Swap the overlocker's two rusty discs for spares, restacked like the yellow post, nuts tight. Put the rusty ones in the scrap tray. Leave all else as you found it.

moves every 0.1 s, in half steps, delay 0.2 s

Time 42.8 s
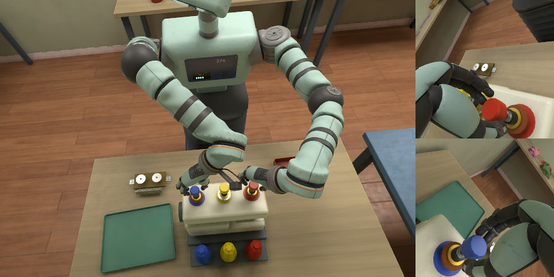C556 R481656313500600500402500482032t513517604i520562605m506562605e454588367 L523656315500600500587500450033t513483604i520438605m505438606e575626363

Rt500504500i500495500m500495500 Lt500496501i500506500m500506500e492510498
hold
Rt500504500i500495500m500495500 L498498504500498500500t500495500i500506500m500506500
R498498502500498500500t500504500i500499500m500495500 Lt500494500i500506500m500501500e492512498
Rm500495500 L500498502t500494500i500506500
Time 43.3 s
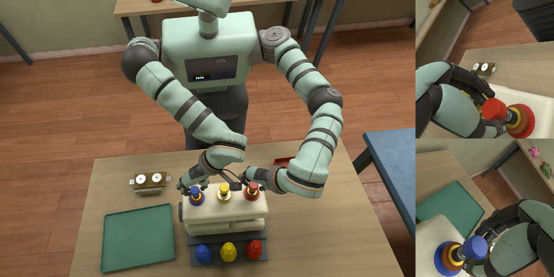C556 R481656312500600500402500482025t513520604i520558606m506558605e454588367 L523656315500600500587500451026t513480605i520442606m505442606e575627363

Rt500499500i500498500m500499500 L500498502500498500500t500495499i499502499m500503499
R498498502498498500500t500505499i499495499m500497498 Lt501490497i499504498m500507497
R500498502498492500500t501511497i499492498m499495497 L500498502500492500500t501489497i499505498
R500496502500464500500t501514496i499492498m499493497 L500496502500464500500t501490497
R498496502502432500500 L500496502498432500500
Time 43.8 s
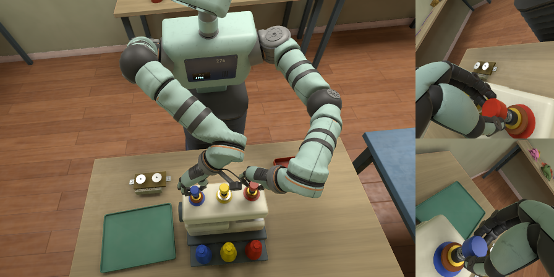C556 R481656312500600500402500480023t513521604i520557606m506556606e453587367 L523656315500600500588500452022t513478605i520444606m506443606e575629363

R498496502500408500500t501513497i499492498m500493498 L500496504498408500500t500489497i499506498m499507498
R498496502500396498500 L498496502500394500500t500488496i498507498
R498496502500392498500 L498496502500390500500t501486496i498508498m499508497
R498496502500392498500 L498496502500392500500
R500496502500392500500 L498496502498392502500i499507498
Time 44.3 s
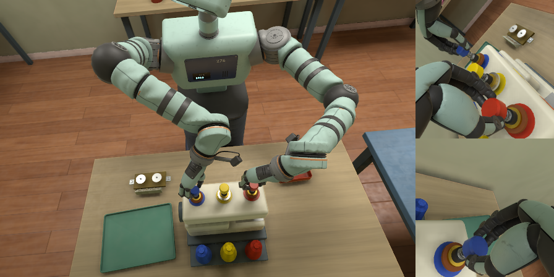C556 R480656312500600500436500423020t512523604i520556605m505555605e434586366 L523656315501600500598499517021t513478604i520445605m505444605e591630370

R500498502500390500500 L498496502498390502500m500506498
R500498502500390500500 L498496502500390502500
R498498502500390500500 L498496504500390500500
R498496502502392500500 L498496504500390498500
R498496502500392500500 L498494502500390498500
